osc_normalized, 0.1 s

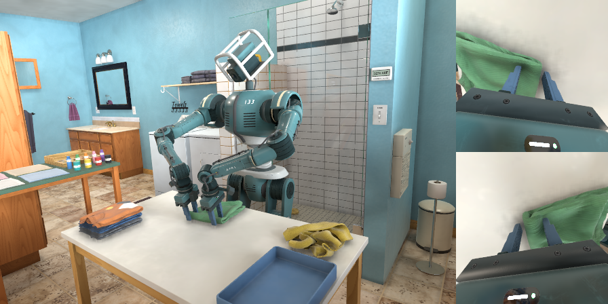R 422 -50 864, -24 -3 -97, -96 -15 24, 43. L 399 71 863, -24 -3 -97, 96 15 -24, 44. Base. Camera 1279 872 1382, -76 -62 -20, -63 78 -5

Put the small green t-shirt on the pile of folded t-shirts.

[0.000, 0.000, 0.000, 0.000, 0.000, 0.000, 0.21, 0.000, 0.000, 0.000, 0.000, 0.000, 0.000, 0.20, 0.000, 0.000, 0.000]
